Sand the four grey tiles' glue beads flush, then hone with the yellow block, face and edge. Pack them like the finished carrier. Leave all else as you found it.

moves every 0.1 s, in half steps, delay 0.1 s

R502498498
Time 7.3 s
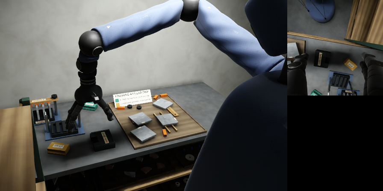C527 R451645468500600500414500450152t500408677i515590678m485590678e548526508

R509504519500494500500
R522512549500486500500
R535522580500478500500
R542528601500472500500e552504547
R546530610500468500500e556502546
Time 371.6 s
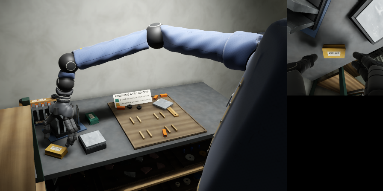C527 R414676479486593466590497457100t500438676i515560678m485561678e523566543

R585454501488552498500m500488500e600500571
R597446497483560497500t500508500i500488500m500488500e619510573
R607448497479564493500t500504500i500488500m500488500e634518570
R611454497474566492500t500503500i500488500m500488500
R615464496470568492500t500509500i500488500m500488500
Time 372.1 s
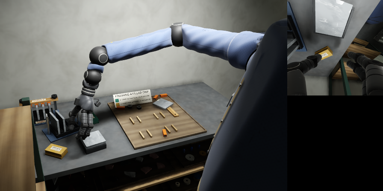C527 R438664479471589464556485419073t500448676i515544678m485544678e556568562

R619474498469568493500t500512500i500490500m500490500
R621486499466566491500t500512500i500495500m500495500e664530537
R618496502462566490500t500501500m500499500e664524527
R598502521456570491500t500509498i500491498m500491498e664522515
R561506555450572490500t500505500i500498500m500498500
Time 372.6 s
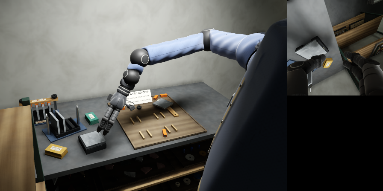C527 R470661483451578461488450414047t500462676i515532678m485532677e599575571

R521520584446570490500t500512498i500492498m500492498
R488550593446568490500t500500501i500503501m500502501
R473570585450560490500t500499501
R471574563458546492500i500504501m500504501
R478566538471530496500e509534493
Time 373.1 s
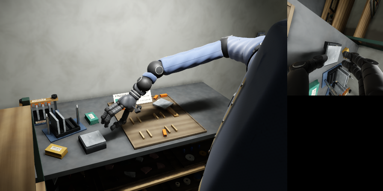C527 R465675504437566459446425462045t500465677i515533678m485533678e619584569

R486554512488514500500e493524495
R490538500
R493522495
R495510497
hold
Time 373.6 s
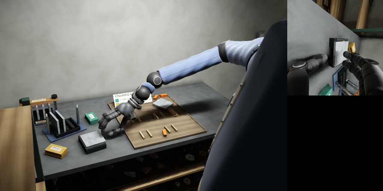C527 R463683505435564460445424466046t500465677i515533678m485534678e618588569

hold
hold
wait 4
R484504488
R471510480500502500500
R464512475
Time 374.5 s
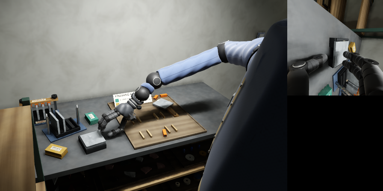C527 R460684503435564460445424466046t500465677i515533678m485534678e614590568

R466510477
R473504480
R479498483500498500500
R484488490493492497500
R489480494489486494500
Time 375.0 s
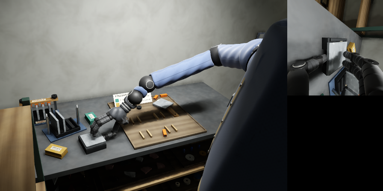C527 R453686499436564459445423466046t500465677i515533678m485534678e606593567

R490474500484478490500
R491472505480470487500
R489474510478468487500e439478501
R487476510478468487500t500502499
R486478512478468487500
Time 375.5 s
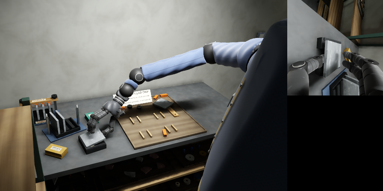C527 R451680500457560432446423467047t500464677i515533678m485534678e592589568

R482478515478468487500
R480480517476468490500t500502500
R480480515476468490500
R480480513478468491500
R478478512479470493500
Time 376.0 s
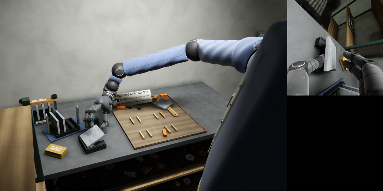C527 R447676504482547414447421468047t500464677i515533678m485534678e564585562

R485482506487480494500
R494488501t500503499
R504494499500498500500
R504496497
Rt500502500
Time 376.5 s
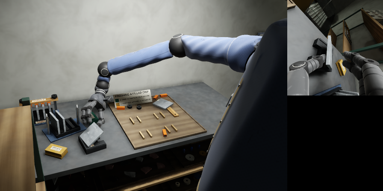C527 R445674506493540409449420469045t500466676i515533678m485534678e553581558

Rt500501500i500496500m500497500
Rt500499500i500495500m500495500
Ri500495500
Ri500495500m500495500
Ri500495500m500495500
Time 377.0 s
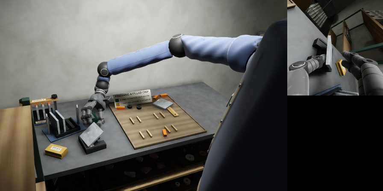C527 R444674506493540409449420469042t500464676i515529678m485529678e552581558

Rt500500501i500495500m500495500
Rt500500501i500495500m500495500
Rt500501500i500495500m500495500
Rt500501499i500495500m500495500
Ri500495500m500495500
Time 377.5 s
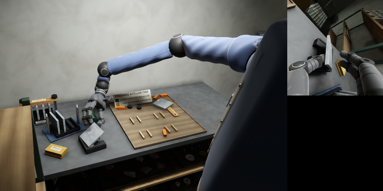C527 R444674506493540409449420469036t500463677i515522678m485522678e552581558

Ri500495500m500495500
Ri500495500m500495500
Rt500501500i500495500m500495500
Rt500501500i500495500m500495500
Rt500501500i500495500m500495500
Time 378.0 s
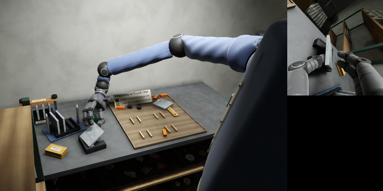C527 R444674506493540409449420469030t500462677i515515678m485515678e552581558

Rt500501500i500495500m500495500
Ri500495500m500495500
Ri500499500m500498500
Rt500508499i500496498m500496498
Rt500518495i500489494m500490494
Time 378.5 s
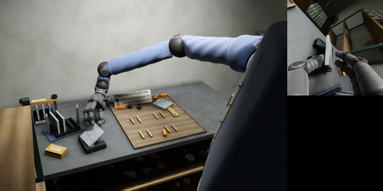C527 R444674506493540409449420469024t500462677i515509678m485509678e552581558

Rt500528490i500482490m500482490
Rt500527490i500482491m500483491
Rt500523491i500483492m500483492
Rm500484493
Ri500483492m500483492
Rt500523491m500483492
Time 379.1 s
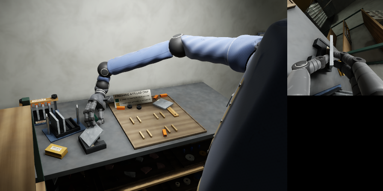C527 R444674506493540409449420469004t500474674i515500675m485501675e552581558

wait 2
R501482496
R501466496
R502458498
R500458498500500502500
R494462499505498509500
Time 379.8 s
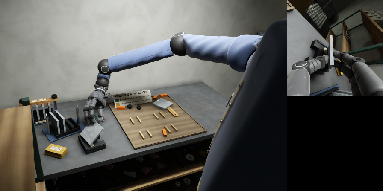C527 R444667506493541409449420468004t500474674i515501675m485501675e555578560

R490468500513494520500
R490476500527488540500
R490480500539482557500e538452520
R490482502548478563500e542442522
R486484500550474561500
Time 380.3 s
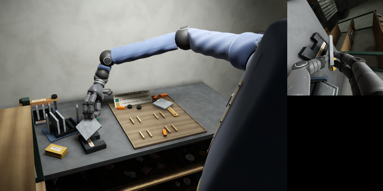C527 R441662507485557419482418445004t500474674i515501675m485501675e563566565

R484486500553470556500
R482486501555466554500
R482488503558462550500
R484490502559460543500i500482490e491442497
R484488499561458539500e480436491
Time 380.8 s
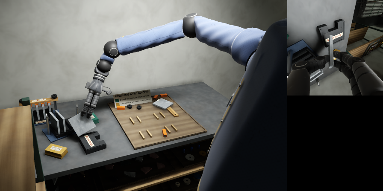C527 R436661508471580448540460417004t500474674i515501675m485501675e565551566

R484488499562456535500e472442486
R482488499563452529500
R482490499564452522500
R482492499568452518500
R482492499569450512500
